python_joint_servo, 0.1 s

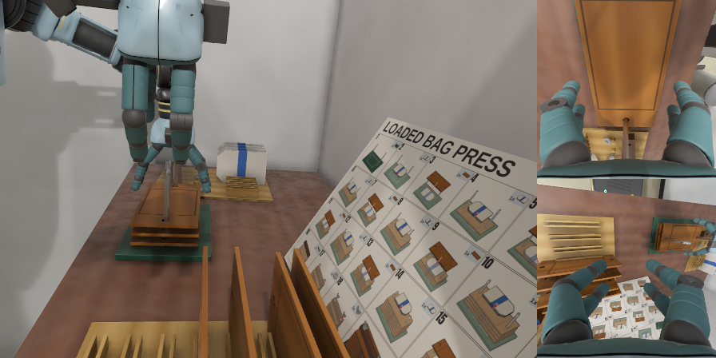R joints 97 69 -87 104 114 -87 -60, 449 -247 265, -4 37 -93, -10 92 38, 50, tips 19 -33 131, 19 33 131, -19 33 131, -19 -33 131. L joints 64 46 -79 116 -111 90 -108, 404 139 88, 1 0 -100, -100 -7 -1, 112, tips 19 69 129, 19 -68 129, -19 -69 129, -19 69 130. Torso joints 740. Base. Camera 517 -639 333, 10 96 -27, 99 -7 10
right.servo_j([1.689, 1.199, -1.522, 1.814, 1.985, -1.521, -1.042])
right.gripper.move(0.050)
right.move_thumb(0.019, -0.033, 0.131)
right.move_index(0.019, 0.033, 0.131)
right.move_middle(-0.019, 0.033, 0.131)
right.move_ring(-0.019, -0.033, 0.131)
left.servo_j([1.108, 0.794, -1.386, 2.020, -1.938, 1.570, -1.877])
left.gripper.move(0.112)
left.move_thumb(0.019, 0.069, 0.129)
left.move_index(0.019, -0.068, 0.129)
left.move_middle(-0.019, -0.069, 0.129)
left.move_ring(-0.019, 0.069, 0.130)
torso.move(0.740)
base.move(0.000, 0.000, 0.000)

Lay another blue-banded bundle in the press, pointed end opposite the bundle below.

right.gripper.move(0.096)
right.move_thumb(0.019, -0.059, 0.131)
right.move_index(0.019, 0.059, 0.131)
right.move_middle(-0.019, 0.059, 0.131)
right.move_ring(-0.019, -0.059, 0.131)
left.servo_j([1.165, 0.801, -1.338, 2.056, -1.863, 1.640, -1.861])
left.gripper.move(0.098)
left.move_thumb(0.019, 0.057, 0.131)
left.move_index(0.019, -0.056, 0.131)
left.move_middle(-0.019, -0.057, 0.131)
left.move_ring(-0.019, 0.056, 0.132)
